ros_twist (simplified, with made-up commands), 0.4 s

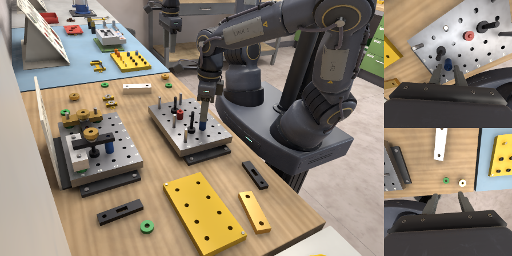R 285 -382 172, 0 0 -100, 0 -100 0, 50. L 340 10 100, 0 0 -100, -56 -83 0, 29. Base. Camera 733 600 540, -42 -70 -57, -88 46 8

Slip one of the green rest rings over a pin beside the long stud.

right_twist: {linear: {x: -0.001, y: -0.001, z: 0.000}, angular: {x: 0.00, y: 0.00, z: 0.00}}
right_gripper: {position: 0.050}
left_twist: {linear: {x: 0.108, y: 0.095, z: 0.096}, angular: {x: 0.00, y: 0.00, z: 0.03}}
left_gripper: {position: 0.044}
cmd_vel: {linear: {x: 0.000, y: 0.000}, angular: {z: 0.000}}
